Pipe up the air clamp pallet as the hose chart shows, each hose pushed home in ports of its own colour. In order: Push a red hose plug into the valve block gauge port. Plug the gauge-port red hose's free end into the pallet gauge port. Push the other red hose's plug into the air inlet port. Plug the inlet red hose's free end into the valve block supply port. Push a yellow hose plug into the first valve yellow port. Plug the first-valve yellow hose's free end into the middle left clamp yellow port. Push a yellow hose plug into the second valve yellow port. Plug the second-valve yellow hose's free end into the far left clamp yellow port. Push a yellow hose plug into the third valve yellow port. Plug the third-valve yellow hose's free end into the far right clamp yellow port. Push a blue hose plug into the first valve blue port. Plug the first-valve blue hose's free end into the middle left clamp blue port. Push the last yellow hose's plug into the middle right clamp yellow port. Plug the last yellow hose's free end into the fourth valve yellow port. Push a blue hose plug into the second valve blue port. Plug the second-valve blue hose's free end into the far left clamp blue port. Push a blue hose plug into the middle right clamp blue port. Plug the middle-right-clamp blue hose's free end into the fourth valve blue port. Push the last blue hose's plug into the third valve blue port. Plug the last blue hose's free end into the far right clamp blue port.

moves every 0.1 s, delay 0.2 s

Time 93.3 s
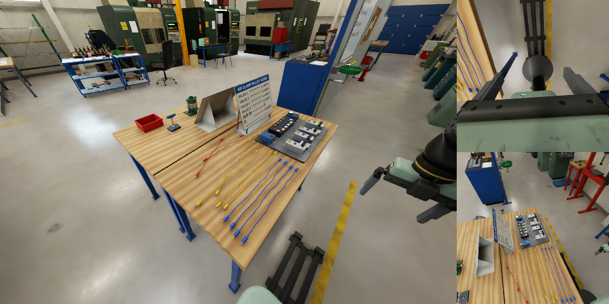C541 R610596309500600500575500434110e556524238 E541541

hold
R500497500
R500491500e500491500
R500483500e500482500
R500477500e500478500
R500475500e500479500
R500477500e500480500
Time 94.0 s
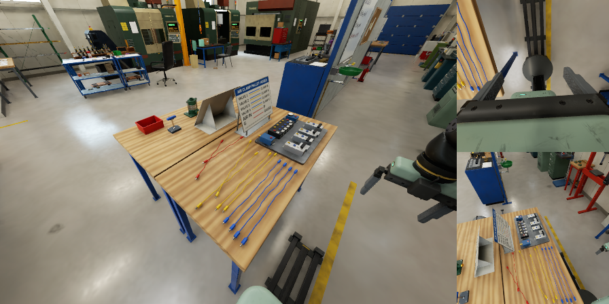C541 R610595309500600500575500434110e556525238 E541541

R500480500e500480500
R500482500e500480500
R500487500e501480501
hold
hold
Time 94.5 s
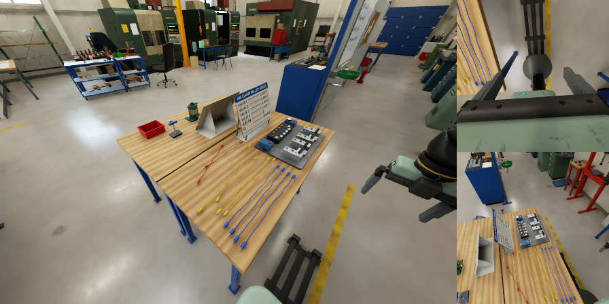C541 R610594309500600500575500434110e555525238 E541541

hold
R500498500
hold
hold
B500500505
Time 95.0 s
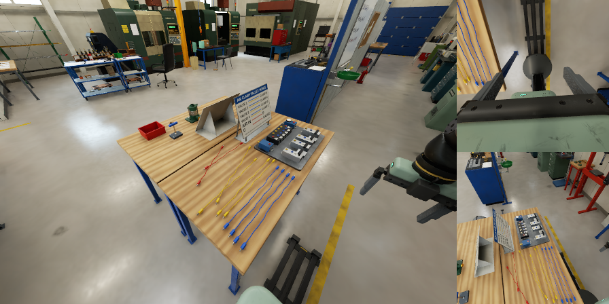C541 R610595309500600500575500434110e556524238 E541541

B500500513
B500500522
B500500531
B500500539
B501500546
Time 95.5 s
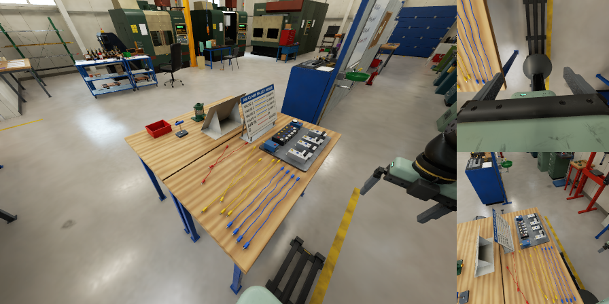C541 R610595309500600500575500434110e556524238 E541541

B501500553
B500500560
B500500565
B501500570
B501500574
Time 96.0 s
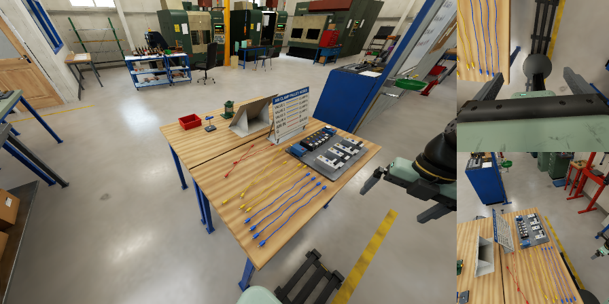C541 R610595309500600500575500434110e556524238 E541541

B500499577
B500499579
B501500580
B501500581
B501500580
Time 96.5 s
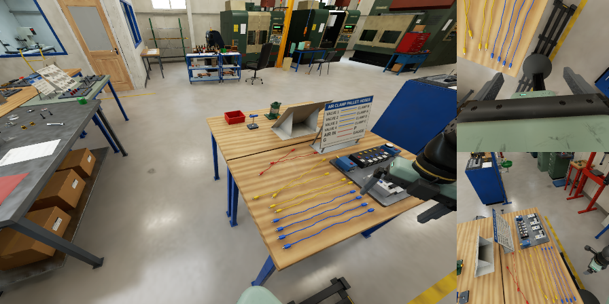C541 R610595309500600500575500434110e556524238 E541541

B500500578
B500499576
B501499573
B501500568
B500500563
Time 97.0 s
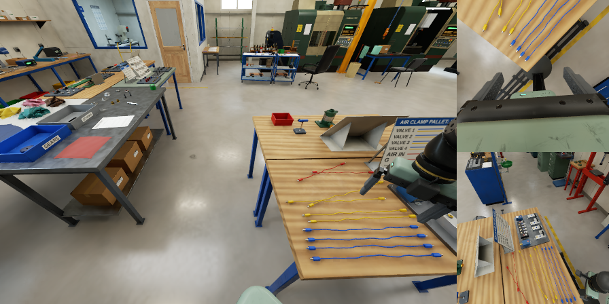C541 R610595309500600500575500434110e556524238 E541541

B500500556
B500500550
B500499543
B500500535
B500500527
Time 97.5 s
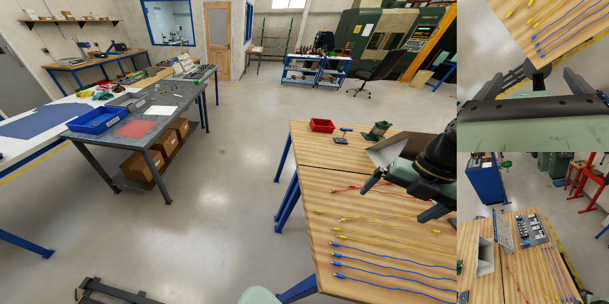C541 R610596309500600500575500434110e556524238 E541541

B500500518
B500500509
B501498503
B503494501
B505488501
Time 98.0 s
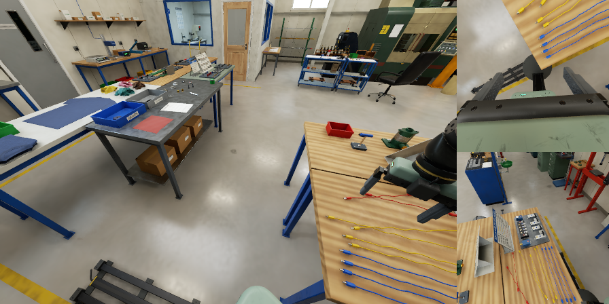C541 R610595309500600500575500434110e556524238 E541541

B508481502
B512475503
B514469504
B516463505
B519459506
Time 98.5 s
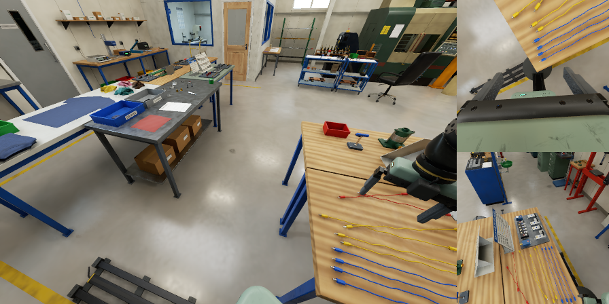C541 R610595309500600500575500434110e554524238 E541541

B520454506
B521449507
B524445507
B525442507
B525439508
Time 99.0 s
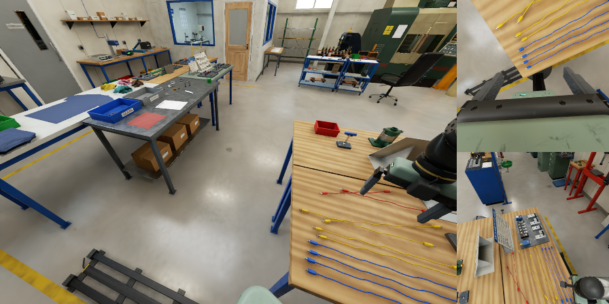C541 R610595309500600500575500434110e553524239 E541541

B525437509
B526435508
B526434508
B525433508
B525434509
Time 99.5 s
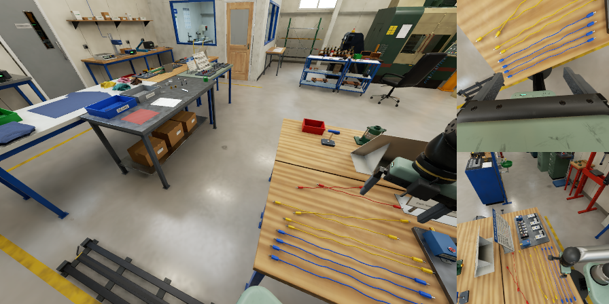C541 R610595309500600500575500434110e552524239 E541541

B525435509
B523436508
B521439507
B520442507
B519446507
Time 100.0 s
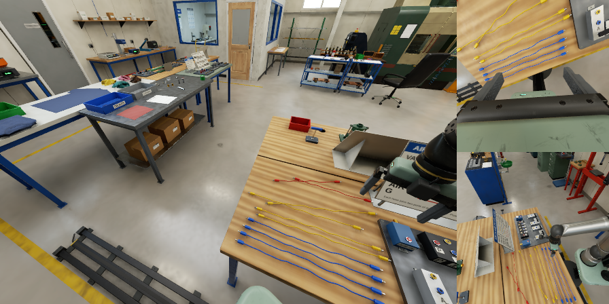C541 R610595309500600500575500434110e552524240 E541541

B517450507
B515454506
B513459505
B511464504
B509471503
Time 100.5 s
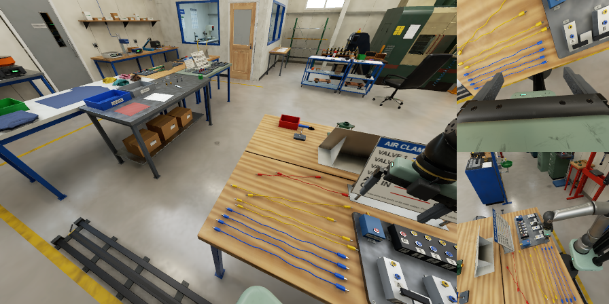C541 R610595309500600500575500434110e553524239 E541541

B507477503
B505484502
B503490501
hold
R499500500
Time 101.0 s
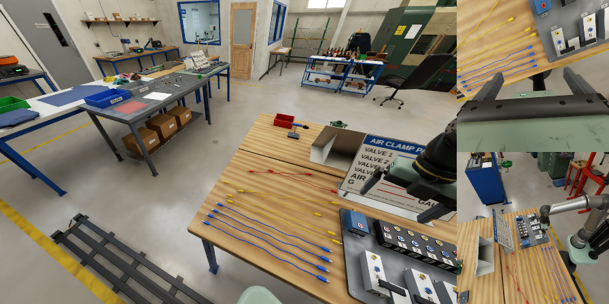C541 R610595309500600500575500434110e555524238 E541541

hold
hold
hold
hold
E497501
E479507
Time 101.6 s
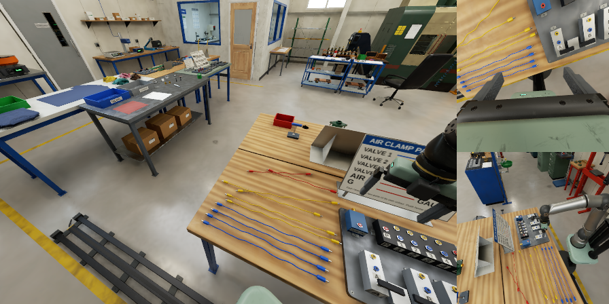C541 R610595309500600500575500434110e556524238 E541541

E449517
E415529
E391538
E382541
E392537
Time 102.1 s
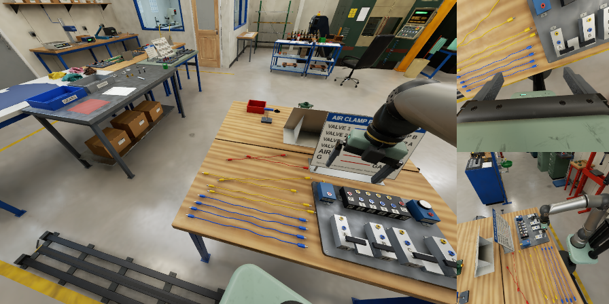C545 R589594333500600500589500454110e553522251 E528545

E419527
hold
hold
hold
hold
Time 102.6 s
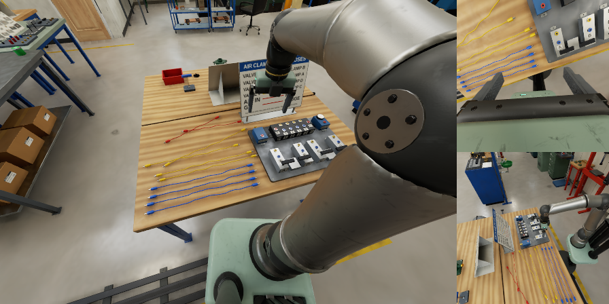C555 R535592363500600500600500499110e540520274 E501555

hold
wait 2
R498506505498496500497
R495512510496491500500
R493518516493488500495
R492521518492485499488
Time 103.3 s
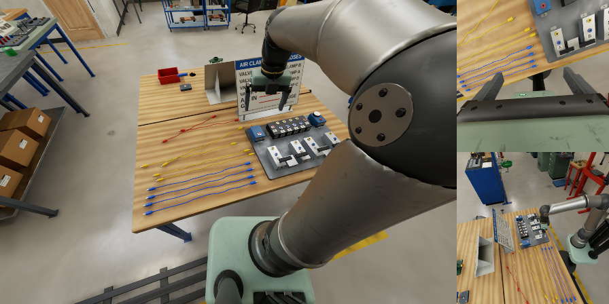C555 R533593365500600499600500503107e539520277 E500555

R491525521491482498500
R491528523491480497493
R491529525490479496500
R491529525490480496493
R491529525491480495500
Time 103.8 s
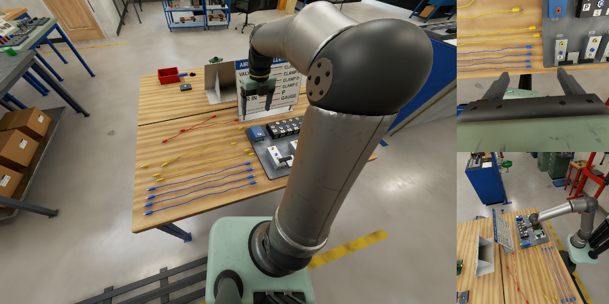C555 R528605375505599484594500533088e537526297 E500555

R492528525492479494493
R492528525492480493500
R492528526493480493493
R492528527493479492500
R492528527494479492493
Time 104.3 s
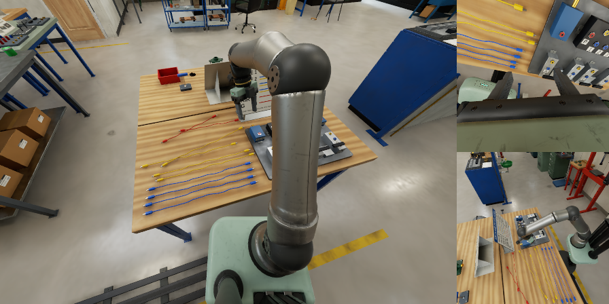C555 R524621389524593472575500567074e531540322 E500555

R492528527495480491500
R493527527495480490493
R492527529496479490500
R492528529497479490494
R492527529498479490500
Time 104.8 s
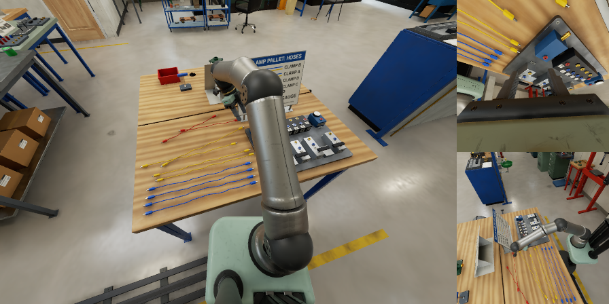C555 R519636404549583476543500590053e521559338 E500555

R492527530499479490493
R491526531500479489500
R490525532500479489493
R489525532501479489500
R489525532502480490495
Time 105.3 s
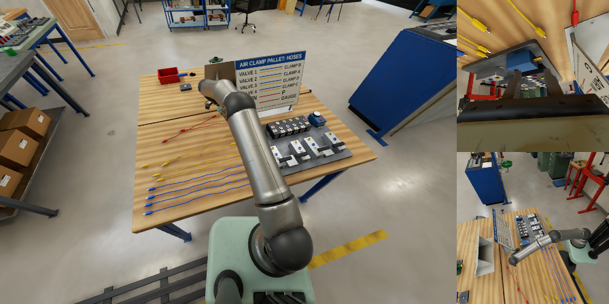C555 R515651420571571496505500600040e508578345 E500555

R490524529503482491500
R492524526503484492500
R497524520502487495500
R501522515502491497500
R504517509502495498500
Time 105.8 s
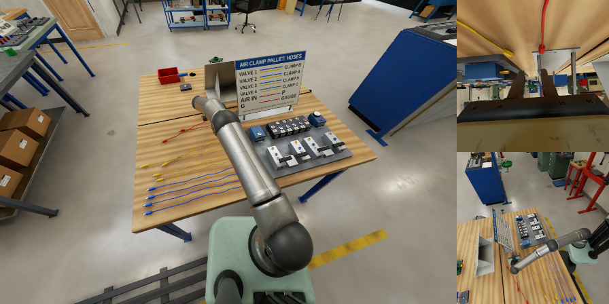C555 R509665436579556524471501596028e499597347 E500555

R505513505501498499497
R504507502
hold
hold
hold
